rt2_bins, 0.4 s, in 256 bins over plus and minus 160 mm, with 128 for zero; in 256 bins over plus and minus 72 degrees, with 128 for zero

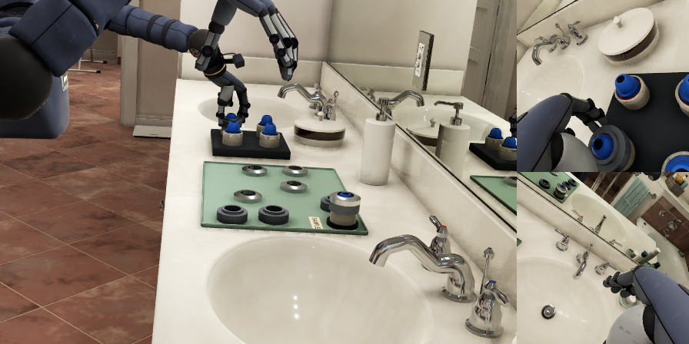R 390 -419 336, 0 0 -100, 98 -20 0, 96, tips 15 -12 123, 21 106 124, 4 106 125, -13 107 122, -28 104 102. L 521 408 64, 0 -1 -100, -77 -64 1, 58, tips 15 -10 125, 24 -83 125, 6 -83 125, -10 -40 66, -21 -39 59. Base. Camera 202 -1426 497, 21 93 -29, 98 -19 8

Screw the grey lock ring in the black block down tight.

0 128 128 128 128 128 128 0 128 128 128 128 128 128 128 128 128 128 128 128 128 128 128 127 128 128 129 128 203 101 128 128 128 128 128 128 128 128 128 128 128 128 128 128 128 128 128 128
